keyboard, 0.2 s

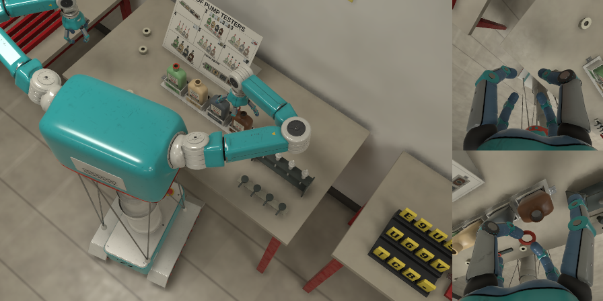R 112 1605 928, -1 100 1, -31 1 -95, 20, tips 0 -18 111, 80 0 120, 0 16 112, -79 0 120. L -497 1517 1182, -1 100 -1, 60 1 80, 50, tips 0 31 123, 32 0 123, 0 -32 123, -31 0 123. Base. Camera 1796, 4 91 42, 100 -4 0

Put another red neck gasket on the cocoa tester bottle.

R> d21 f2 s4 x15
